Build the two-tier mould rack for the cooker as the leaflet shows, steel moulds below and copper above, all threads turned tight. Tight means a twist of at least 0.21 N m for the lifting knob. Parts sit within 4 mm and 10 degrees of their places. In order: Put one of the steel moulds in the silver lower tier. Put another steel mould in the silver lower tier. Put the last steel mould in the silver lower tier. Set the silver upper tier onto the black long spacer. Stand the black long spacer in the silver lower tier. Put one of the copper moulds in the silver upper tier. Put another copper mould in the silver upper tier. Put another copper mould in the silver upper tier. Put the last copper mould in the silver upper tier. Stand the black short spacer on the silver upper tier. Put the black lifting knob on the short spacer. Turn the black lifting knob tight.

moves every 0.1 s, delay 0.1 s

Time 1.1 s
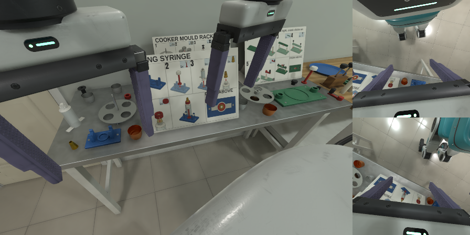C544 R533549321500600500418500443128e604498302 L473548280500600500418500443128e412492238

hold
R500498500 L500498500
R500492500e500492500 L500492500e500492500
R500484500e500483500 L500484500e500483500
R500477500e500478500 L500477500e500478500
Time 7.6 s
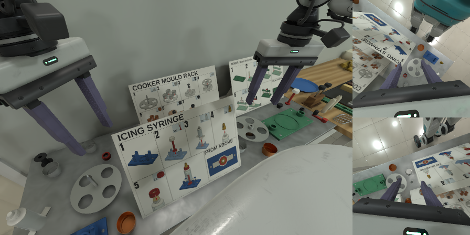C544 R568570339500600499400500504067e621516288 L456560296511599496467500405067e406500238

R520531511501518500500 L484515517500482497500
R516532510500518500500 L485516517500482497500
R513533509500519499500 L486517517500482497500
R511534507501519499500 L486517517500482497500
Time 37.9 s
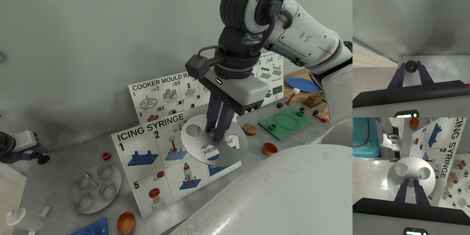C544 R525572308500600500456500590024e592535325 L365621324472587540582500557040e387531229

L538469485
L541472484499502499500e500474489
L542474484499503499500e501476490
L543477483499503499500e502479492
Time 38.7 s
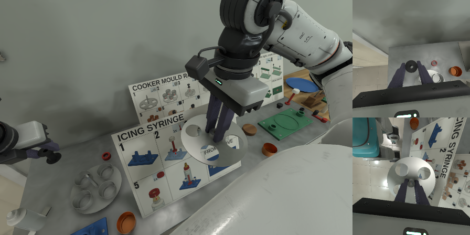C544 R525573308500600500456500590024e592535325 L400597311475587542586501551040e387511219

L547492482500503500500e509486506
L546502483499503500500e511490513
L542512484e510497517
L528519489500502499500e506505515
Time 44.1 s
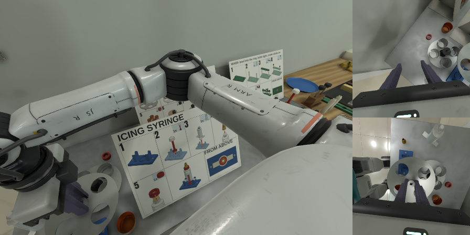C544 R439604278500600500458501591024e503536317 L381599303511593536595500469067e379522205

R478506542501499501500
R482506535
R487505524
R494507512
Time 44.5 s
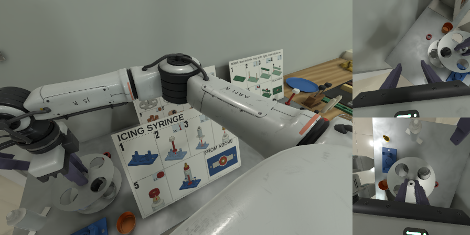C544 R430607296500600499457501590024e502537317 L381599303511593536595500469067e379522205

R498510504 L500500500
R500512500
R500512499
R500513499
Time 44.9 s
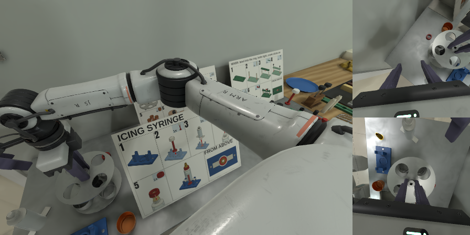C544 R428611299500600500457500590024e501539316 L381599303511593536595500469067e379522205

R500515500
R500518500
R500518500500500500512
R500511500
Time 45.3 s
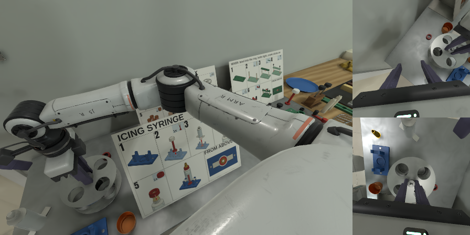C544 R428618299500600500457500590024e501543316 L381599303512593536595500469067e379522205

hold
hold
R500500500
hold
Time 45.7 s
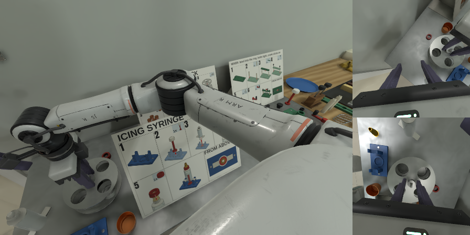C544 R428621299500600500457500590036e501544315 L381599303512593536595500469067e379522205

hold
R501486499
R504471497 L502500501
R514461491 L512502506
R524459485 L525505513
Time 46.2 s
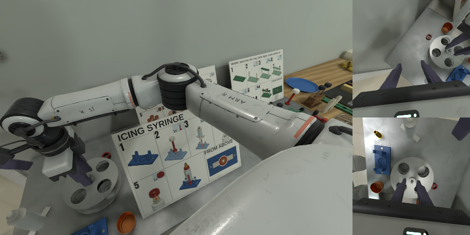C544 R429613298500600500457499590036e502541316 L382599304512593536595500469067e379522206

R532460481 L537508519499504500500e508495524
R538464478499500499532 L545509522499509501500e511496532
R541468478 L548509523499512501500
R543470480 L549510523499513500500
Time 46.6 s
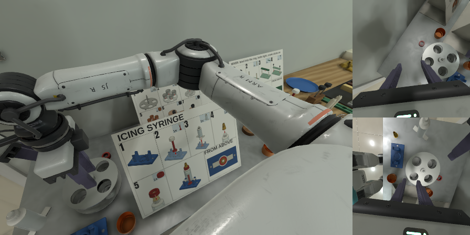C544 R444596290499600500457499590036e510532323 L399603312514593534592501461067e382520215

R547473484 L548510523499513500500
R550476490 L549510523499512501500
R552481499 L549511523499512501500
R553486507500499499500 L549511522499513501500
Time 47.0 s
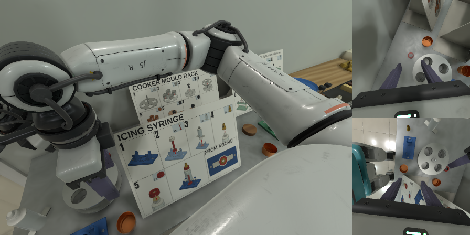C544 R464585284499600500457499590068e522526329 L420607322519594528583500444067e390523230

R553491516 L548513520499513501500
R552495522 L548516518500512501500
R551497526 L547521513500512501500e527513527
R549498528 L544524508500512501500e526512523
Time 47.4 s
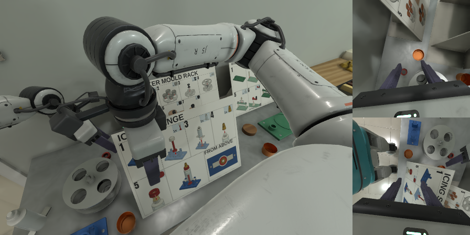C544 R486581292499600501456499590068e544526334 L441614330523595523570500429067e401529245

R548499529 L532523503500510500500
R549501529 L518520500500507500500
R549502528 L507512500
R549503528 L503504500500501500500
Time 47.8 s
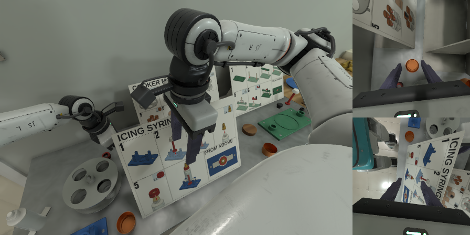C544 R507581304499600500456499590068e572529333 L453623331525595519560500420067e409534253

R550504526 L500500500
R551506524500499499500
R551507522
R551509520500500499500
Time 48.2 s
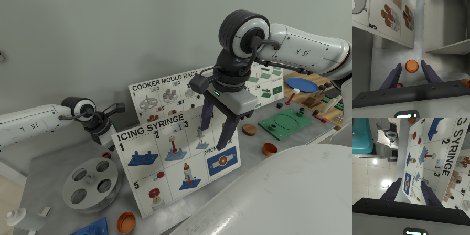C544 R529583315499600500455500590068e600534320 L453624332525595519560500420067e410535253

R551512519
R552514517e536503452
R551516516e530504452
R550518515e523503455
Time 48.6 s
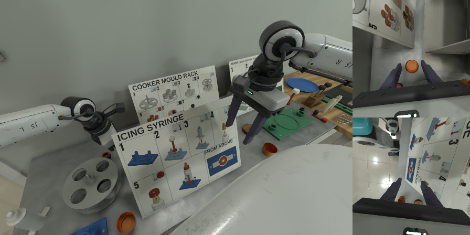C544 R552588323499600500456500590068e619535298 L453623332525595519560500420067e410535253

R550520514e518501457
R550521514e513499462
R549522513e509499468
R548524513500499499500e507499473
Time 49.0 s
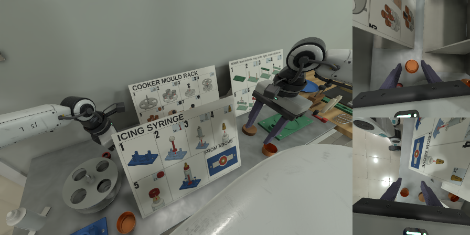C544 R573597329499600500456500590068e627536279 L453623332525595519560500420067e410535253

R547528513e505498478
R545531513e503498485
R540535512e502500492
R534538511e501500497
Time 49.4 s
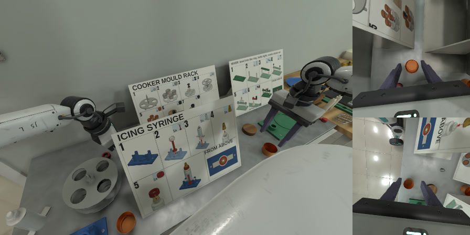C544 R594610335500600499455501589068e629535270 L453623332525595519560500420067e410535253

R523534508e501501500
R512526505
R504514503
hold
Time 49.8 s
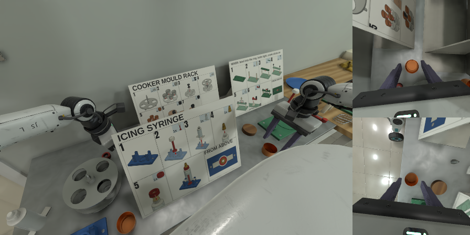C544 R602624338500600499455501589068e629536271 L453624332525595519560500420067e410535253

R500500500501500500500
hold
hold
R498511500 L499512499
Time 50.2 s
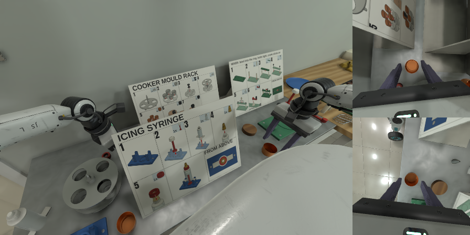C544 R603624338500600500455500589068e629536270 L453624332525595519560500420067e410535253

R498522500 L498523499
R499524500 L499526499
R500520500 L500520500
R500511500 L500511500
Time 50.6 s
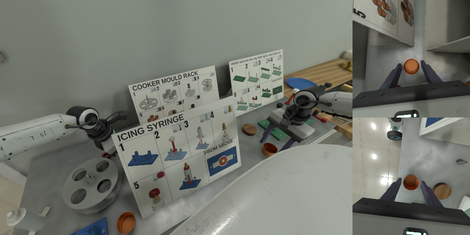C544 R602632338500600500455500589068e629536273 L453632331525595518560500420067e411540253

R500503500 L500504500
hold
R500500500500500500477 L500500500500500500478
hold
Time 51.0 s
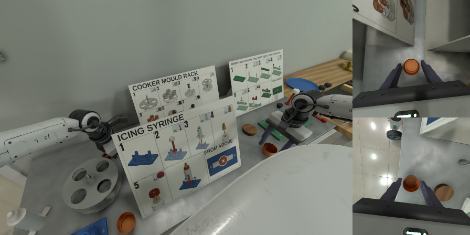C544 R602634338500600500455500589068e629536274 L453634331525595519560500420067e411542254

R500500500
hold
hold
hold
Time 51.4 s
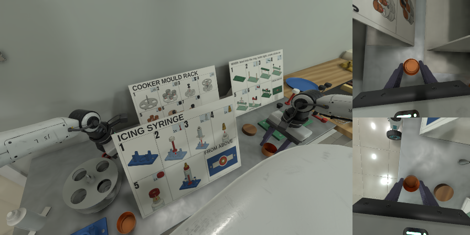C544 R602634338500600500455500589054e629536274 L453634331525595519560500420053e411542254

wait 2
R499487500e502503494 L500489500500500500490
R495474498 L498476500500499500500
R484465495 L490466499500495500500
R473463491 L481463498500491500500
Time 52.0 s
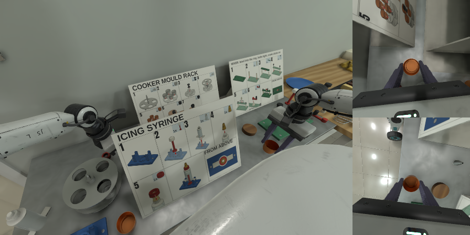C544 R600627337500600500455500589054e629537272 L452627331524595519561500421053e410539253

R465464489e499500500 L475462494500490500500
R462467488e500503505 L474463488499490500500
R460469488e499503511 L477465481499490500500
R458471487 L480469475500490500500
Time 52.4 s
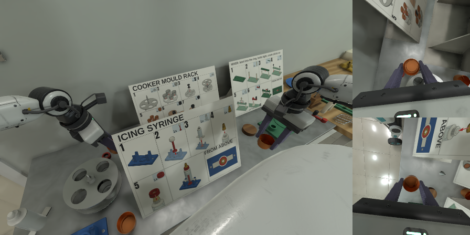C544 R585612332500600501455500589054e629537271 L442611328521595523573500431053e402527246

R456473488 L481481468500490500500
R456474489 L483493466499491500500
R455476489 L489507477499493499500
R454477489 L495514490499495499500
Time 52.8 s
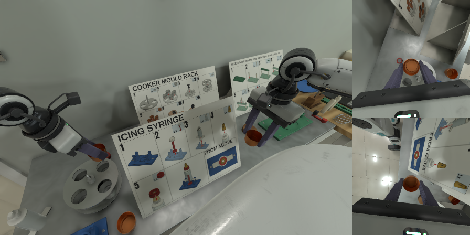C544 R566600327500600501455500589054e627537280 L434605315517595526582501443053e393517233

R453479489 L498512498499497500500
R453482489
R453484487
R452485486
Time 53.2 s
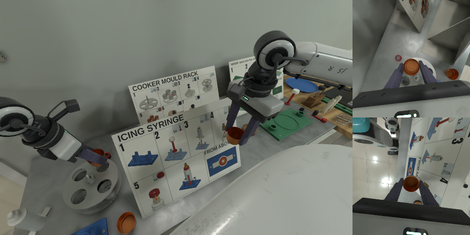C544 R546591322500600500455500589054e618536299 L433609313517595526584500446053e392518232

R451487484
R452490481
R454492478e452491536
R456493478e452489530 Le501498500
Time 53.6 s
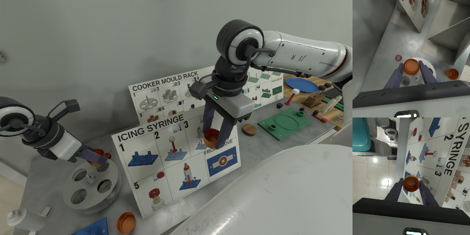C544 R525586314501600500455500589054e600534319 L433608313517595526584500446053e392518232

R465495481
R476497486
R488498493
hold
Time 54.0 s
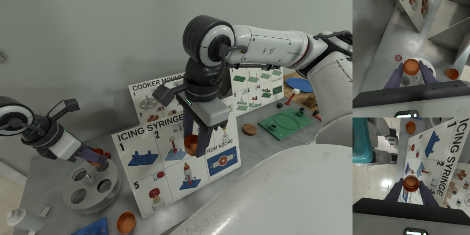C544 R512583307500600500455500589054e582530329 L433608313517595526584500446053e392517232

R500500500
hold
L500502499
L500509499
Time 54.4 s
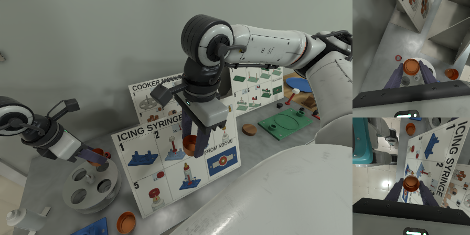C544 R511583307500600500455500589054e581530330 L433608313517595526584500446053e392517232

L500518499
L500521499
L499519500
L500515500
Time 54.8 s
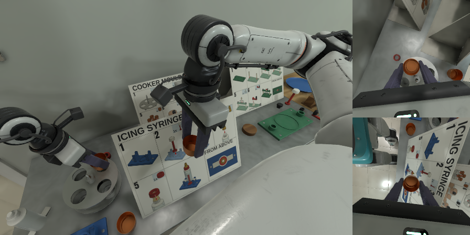C544 R511583307500600500455500589054e581530330 L433615313517595526584500446053e392521233

L500511500501500500510
L500507500
hold
hold
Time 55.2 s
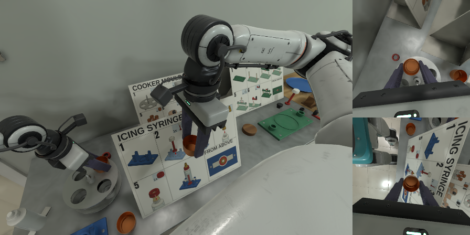C544 R511583307500600500455500589054e581530330 L433620313517595526584500446053e392523234

hold
hold
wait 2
R489500494 L499488500
R476500487 L497475500
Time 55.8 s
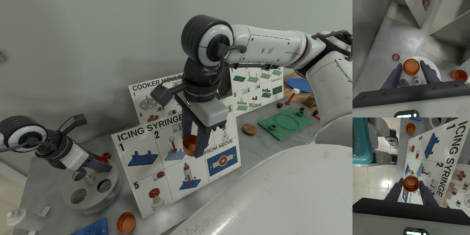C544 R511583307500600500455500589054e581530330 L433619313517595526584500446063e392523234

R464500482 L488466500
R457499479e445491510 L478464500499501500500
R454499477e443490506 L467471499498502501500
R454500477e443492501 L458481498498502501505
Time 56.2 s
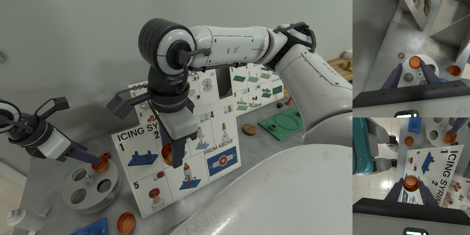C544 R495583298501600500455500589054e562528334 L426605313517595526583500445063e390518229

R453501477 L453489497499502501500
R453501478 L451494496499503501500
R452503482 L451497494499503501500
R451505485 L452498494499502501500e495505492
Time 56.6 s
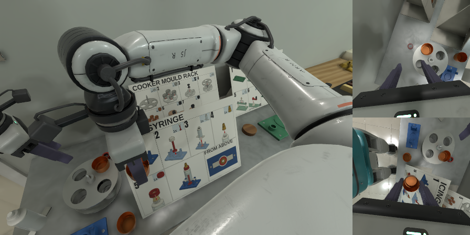C544 R474584289501600500455500589054e537525333 L406600311517596523581500442068e386520223

R451508490 L453498493499502501500e497503496
R450511495 L455499493499502501500
R450513499 L464500494499501501500
R451516501 L475500496499501501500
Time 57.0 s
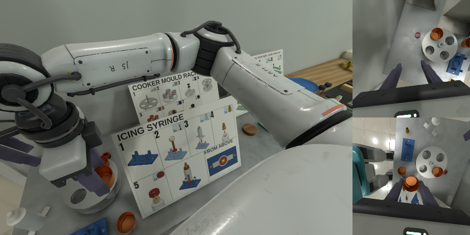C544 R453587285501600500455501589054e517526326 L386599308517596521579500439068e384522220

R453520503 L487500498
R454523504 L496500500
R458527505
R464531505
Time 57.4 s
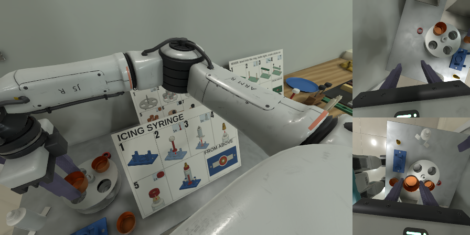C544 R432596285501600500455501589054e502530317 L381599307516597520579500438068e384523220

R477530504
R489524503
R496513502
hold
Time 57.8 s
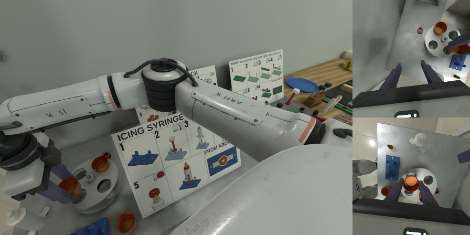C544 R424608286500600500455500589054e495537310 L381599307516597520579500438068e384523220

R500500501
hold
R500502501
R499509501
R499517501
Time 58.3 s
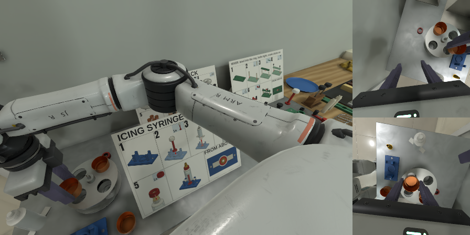C544 R424609287500600500455500589054e495538310 L381599307516597520579500438068e384523220

R499520501
R500520500
R500516500
R500512500500500500510
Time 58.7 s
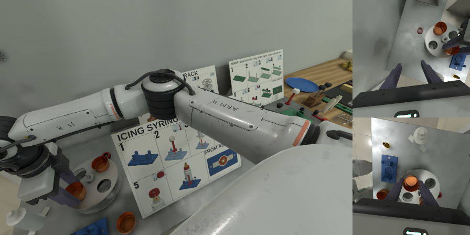C544 R423617287500600500455500589054e495542310 L381599307516597520579500438068e384523220

R500506500500500500509
hold
hold
hold
